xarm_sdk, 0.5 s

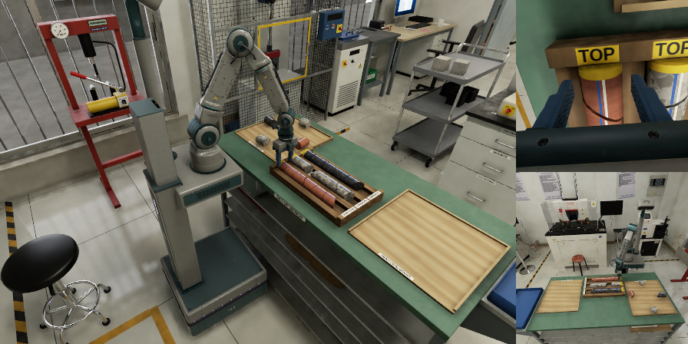R 381 -147 74, 0 0 -100, 100 7 0, 60. Base. Camera -337 -1059 886, 42 68 -60, 84 -54 -1
arm.set_servo_cartesian([380.6, -146.8, 73.6, 179.9, -0.1, 94.0])
arm.set_gripper_position(464)
base.move(0.0, 0.0, 0.0)

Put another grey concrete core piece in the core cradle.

arm.set_servo_cartesian([404.3, -39.6, 91.9, 179.7, -0.5, 99.1])
arm.set_gripper_position(554)
